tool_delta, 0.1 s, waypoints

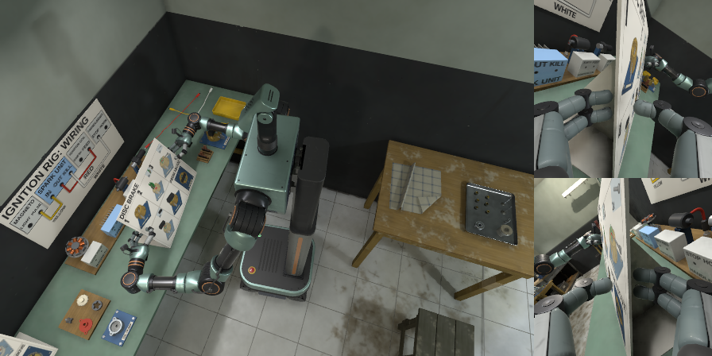R -478 1284 892, -40 13 -91, -77 49 41, 23, tips 0 -21 130, 12 19 131, -12 19 131. L -544 1283 528, -5 13 99, 87 -49 10, 23, tips 0 21 129, 12 -20 130, -12 -20 130. Base. Camera 1433, -1 85 52, 100 1 0

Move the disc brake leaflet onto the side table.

R500500500500500500496t500504500i500496500m500496500 L500500500499500501497t500497500i500503500m500503500 B500500500
